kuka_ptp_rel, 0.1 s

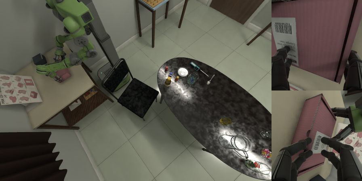R joints -10 -57 54 118 34 -78 7, 429 -90 107, 70 31 -65, 58 28 76, 21, tips 18 -19 147, 18 18 146, -18 19 146, -18 -19 147. L joints -14 -2 75 32 61 -120 -32, 541 -7 61, 3 -36 -93, 3 93 -36, 126, tips 18 75 146, 18 -74 147, -18 -74 147, -18 74 147. Torso joints 629. Base. Camera 97 1104 1092, -12 -34 -93, -78 61 -13

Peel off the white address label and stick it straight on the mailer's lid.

R: PTP_REL {A1 -0.45, A2 -1.18, A3 -0.20, A4 1.30, A5 -0.43, A6 0.20, A7 0.35}
R: GRIP(21.1)
L: GRIP(118.2)
